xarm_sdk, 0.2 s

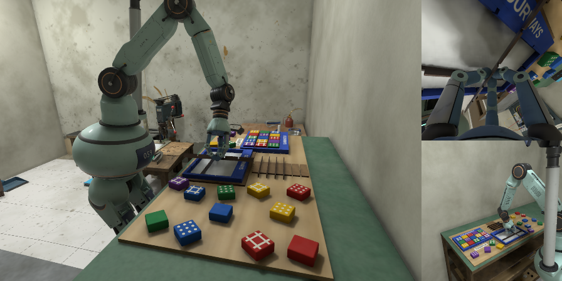R 385 -46 45, -1 -47 -88, 1 -88 47, 0, tips 0 -9 144, 5 4 142, -5 4 142. Base. Camera 597 -852 366, -27 92 -29, 96 26 -5
arm.set_servo_cartesian([384.7, -46.2, 44.9, 151.9, 0.6, 0.2])
arm.set_gripper_position(0)
arm.move_thumb(0.0, -9.2, 144.0)
arm.move_index(5.3, 3.8, 142.3)
arm.move_middle(-5.0, 3.8, 142.3)
base.move(0.0, 0.0, 0.0)

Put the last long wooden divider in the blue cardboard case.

arm.set_servo_cartesian([385.0, -47.1, 48.9, 151.9, 0.6, 0.2])
arm.set_gripper_position(108)
arm.move_thumb(0.0, 11.3, 130.4)
arm.move_index(-17.1, -9.8, 122.7)
arm.move_middle(17.6, -10.0, 122.6)
base.move(-0.1, 0.1, 0.0)
